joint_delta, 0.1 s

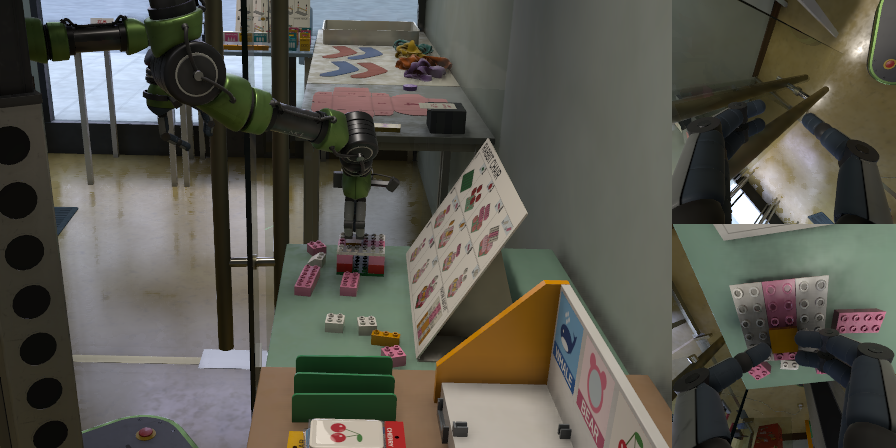R joints 9 4 67 42 -56 101, 497 -223 830, 0 0 -100, -63 -78 0, 24, tips 0 -22 132, 12 19 131, -12 18 131. L joints -12 -28 119 0 -99 0, 337 167 966, 52 -11 -85, -83 18 -53, 41, tips 0 29 145, 12 -28 147, -12 -28 147. Torso joints 829. Base. Camera -383 -1380 1436, 54 75 -37, 82 -58 2

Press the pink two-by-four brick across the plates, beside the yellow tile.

R500499503498498502495t500503498i500498499m500500500 L500501499500500500501t500500500i500499500m500499500 B500500500
